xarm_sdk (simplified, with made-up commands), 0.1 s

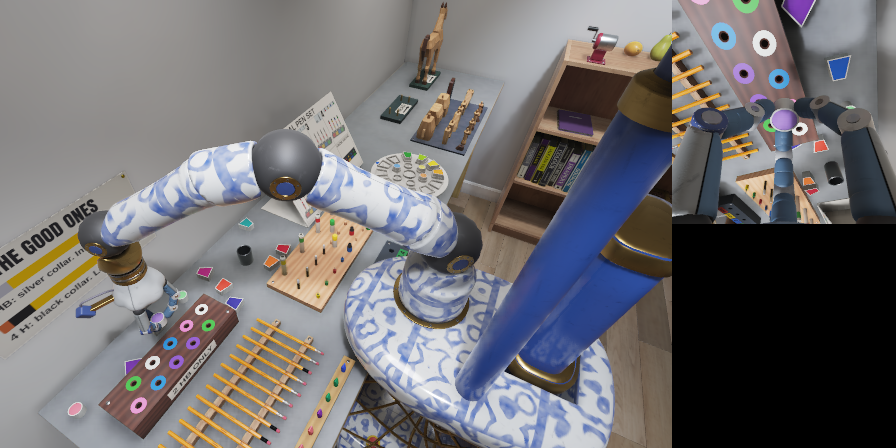R 544 314 149, 0 1 -100, 64 -77 -1, 22, tips 0 -18 146, 17 9 147, -17 9 146. Base. Camera 39 490 822, 33 -63 -70, -88 -47 2
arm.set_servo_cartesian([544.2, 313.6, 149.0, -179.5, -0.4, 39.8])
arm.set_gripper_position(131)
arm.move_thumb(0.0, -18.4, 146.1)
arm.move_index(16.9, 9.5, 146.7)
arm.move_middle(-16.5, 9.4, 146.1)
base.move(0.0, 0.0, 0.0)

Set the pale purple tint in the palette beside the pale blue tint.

arm.set_servo_cartesian([534.0, 272.6, 160.7, -179.5, -0.3, 39.7])
arm.set_gripper_position(41)
arm.move_thumb(0.0, -12.5, 144.3)
arm.move_index(8.3, 4.3, 142.6)
arm.move_middle(-8.2, 5.1, 142.2)
base.move(0.1, 0.1, 0.0)
